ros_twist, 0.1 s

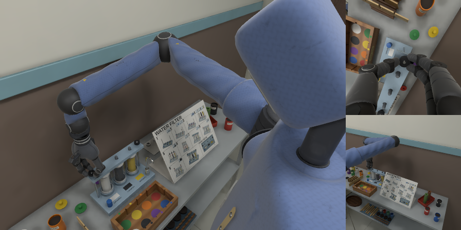R 719 -144 1061, 0 0 -100, 100 5 0, 17, tips 0 -20 176, 15 19 178, -15 18 178. Base. Camera 148 291 1822, 34 -74 -58, -91 -42 2

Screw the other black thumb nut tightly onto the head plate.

twist: {linear: {x: 0.001, y: 0.004, z: -0.001}, angular: {x: 0.00, y: 0.01, z: -0.34}}
gripper: {position: 0.015}
thumb: {thumb_x: 0.000, thumb_y: -0.052, thumb_z: 0.010}
index: {index_x: 0.000, index_y: 0.040, index_z: 0.010}
middle: {middle_x: 0.000, middle_y: 0.048, middle_z: 0.008}
cmd_vel: {linear: {x: 0.000, y: 0.000}, angular: {z: 0.00}}
